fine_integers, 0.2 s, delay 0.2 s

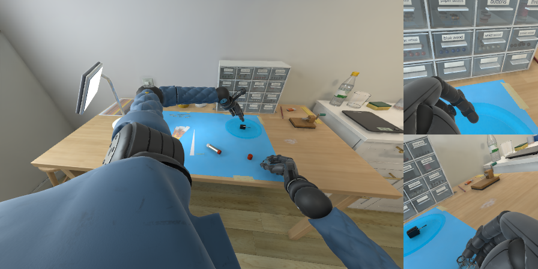R 515 338 44, -21 81 -54, 97 25 0, 26, tips 16 25 124, 25 67 125, 6 67 125, -13 42 60. L 566 633 79, 51 -33 -80, -39 -91 12, 21, tips 17 -20 124, 26 -72 125, 6 -43 73, -13 -40 65. Camera 151 85 473, 24 74 -62, 95 -31 0
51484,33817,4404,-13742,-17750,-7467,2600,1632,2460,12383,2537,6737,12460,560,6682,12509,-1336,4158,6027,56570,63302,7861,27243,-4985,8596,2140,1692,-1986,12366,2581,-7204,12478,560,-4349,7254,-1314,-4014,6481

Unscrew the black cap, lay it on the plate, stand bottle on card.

51546,33751,2995,-13752,-17747,-7467,1077,1671,3072,12285,2538,6460,12394,560,6455,12448,-1338,4156,6037,55748,63957,12396,27244,-5004,8565,2220,1701,-1886,12365,2581,-7304,12478,560,-4417,7398,-1332,-4020,6562
